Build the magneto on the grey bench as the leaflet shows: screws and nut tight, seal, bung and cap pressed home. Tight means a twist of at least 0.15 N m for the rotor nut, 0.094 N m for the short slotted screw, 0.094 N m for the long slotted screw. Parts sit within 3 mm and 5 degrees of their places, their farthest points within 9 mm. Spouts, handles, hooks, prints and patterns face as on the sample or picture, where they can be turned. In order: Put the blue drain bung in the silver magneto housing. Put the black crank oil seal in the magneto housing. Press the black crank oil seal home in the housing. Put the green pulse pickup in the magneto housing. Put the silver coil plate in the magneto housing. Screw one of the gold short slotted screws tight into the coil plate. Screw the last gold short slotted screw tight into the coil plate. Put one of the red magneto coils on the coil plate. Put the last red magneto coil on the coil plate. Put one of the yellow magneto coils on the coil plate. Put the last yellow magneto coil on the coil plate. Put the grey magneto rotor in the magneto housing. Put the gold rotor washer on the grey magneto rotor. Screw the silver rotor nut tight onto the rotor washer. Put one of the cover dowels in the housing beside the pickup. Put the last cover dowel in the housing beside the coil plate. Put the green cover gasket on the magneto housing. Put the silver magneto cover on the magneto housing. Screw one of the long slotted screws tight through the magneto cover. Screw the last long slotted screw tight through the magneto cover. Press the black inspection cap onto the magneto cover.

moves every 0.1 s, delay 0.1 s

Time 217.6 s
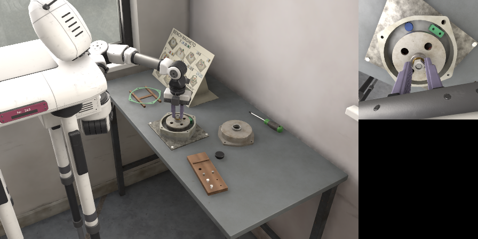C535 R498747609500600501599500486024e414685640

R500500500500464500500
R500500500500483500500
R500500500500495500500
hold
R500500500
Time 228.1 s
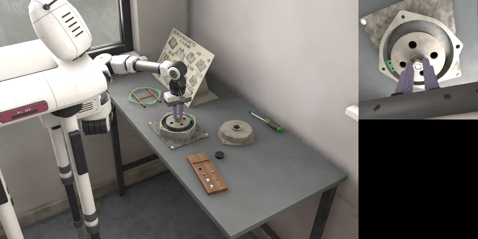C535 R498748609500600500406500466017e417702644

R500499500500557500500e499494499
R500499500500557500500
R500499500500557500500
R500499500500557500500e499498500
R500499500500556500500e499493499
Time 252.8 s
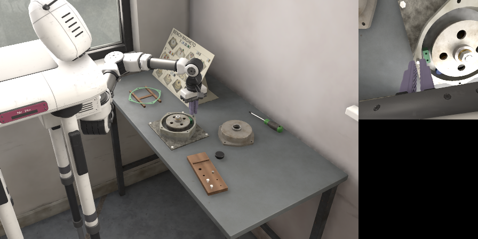C535 R516749619500600501414500448001e430699643

R500501500
R501504500
R501506499
R500508499
R499508500
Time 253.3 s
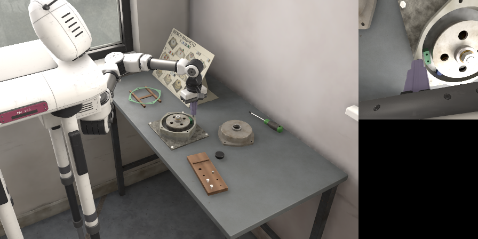C535 R516751619500600501415500448000e430700643

R499511500
R500514500
R500516500
R500514501
R500515501
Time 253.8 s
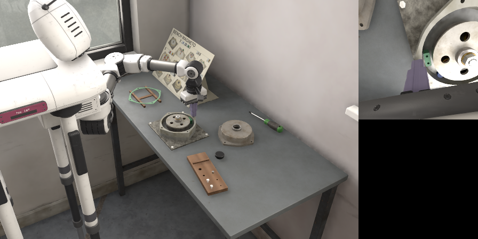C535 R516752619501600501415501448000e430701643

hold
hold
R500505500
R500495499
R502483488
R505474475
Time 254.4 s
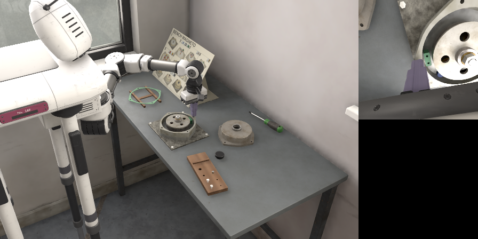C535 R516751619500600501415500448000e430700643

R508479460
R511490451500500500517
R511498447
R511499446
R511500445
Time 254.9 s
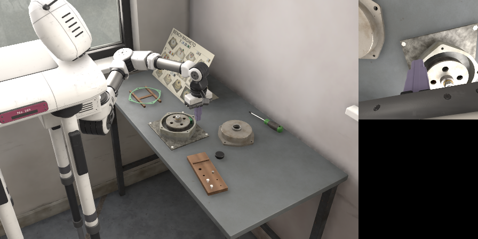C535 R521744596500600501414501448000e441694640

R512500445
R512501446e540498484
R511500446
R511500446
R512500446
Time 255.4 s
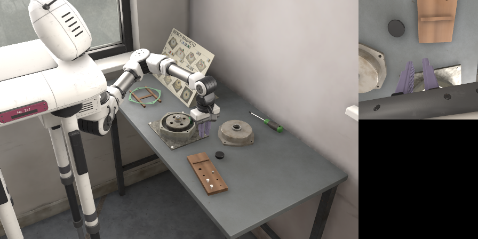C535 R526744568500600501414501448017e461691632

R512501446
R511501447
R510503453
R508507460
R506515469
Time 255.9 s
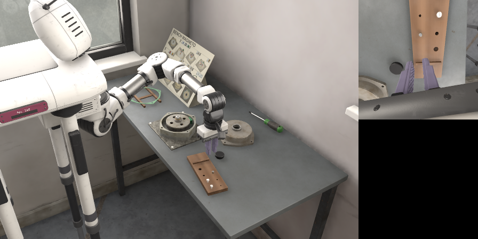C535 R532745542500600501414501448017e480688617

R505521477
R503521487
R501517494
R500510499
hold
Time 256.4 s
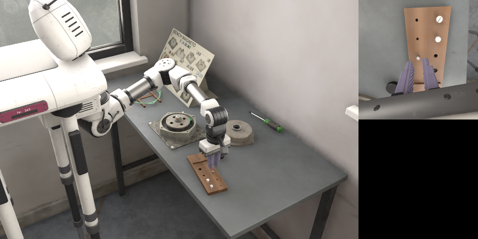C535 R533754533500600501414500448017e488692610

hold
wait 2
R500504500
R500509500
R500513500
R501513500
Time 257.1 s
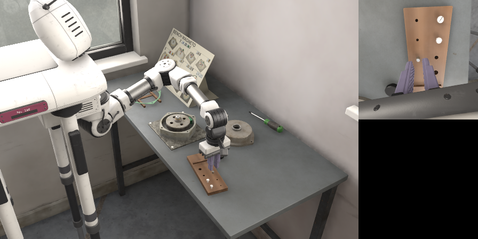C535 R533756533500600501414500448017e488693610

R501511500499501500500
R500508500
R500505500500500500500
R500502500
hold
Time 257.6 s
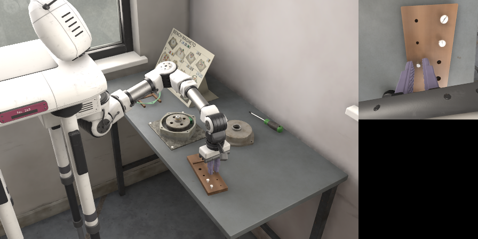C535 R534761533500600500414500449017e489696611

hold
R500500500500500500483
hold
hold
hold
hold
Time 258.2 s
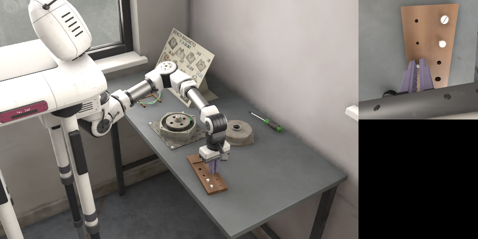C535 R534761533500600500414500449006e489695611

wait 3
R500494500
R500487500
R499473502
R496462505
R487459516
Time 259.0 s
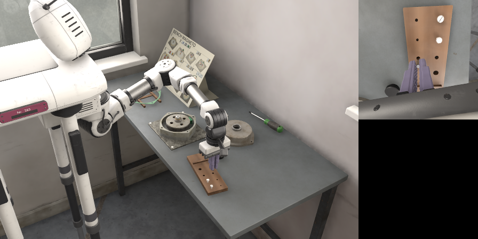C535 R533753534500600500414500449006e488693611

R477465527
R469479537
R465491542
R463499545500500501500
R463500545e450509534
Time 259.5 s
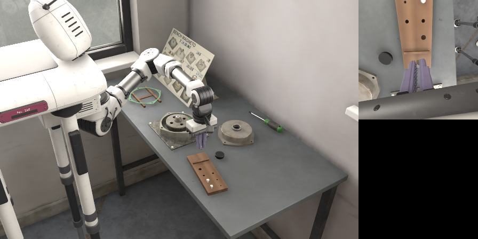C535 R520741550501600500414501449006e472686623

R463501545
R463501544
R463500545
R463500545
R463500545
